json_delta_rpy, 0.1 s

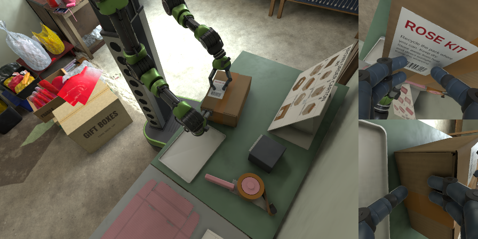R 389 -245 68, 5 80 -60, 6 60 80, 26, tips 0 -22 145, 12 20 146, -12 21 147. L 400 -85 126, 7 -65 -76, 94 30 -17, 31, tips 0 25 146, 12 -23 147, -12 -23 147. Base. Camera 624 -789 1007, -33 44 -84, 91 37 -16

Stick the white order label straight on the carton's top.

{"left": {"position": {"x": -0.5, "y": -8.8, "z": 0.3}, "rotation": {"roll": -0.1, "pitch": 0.0, "yaw": 0.3}}}
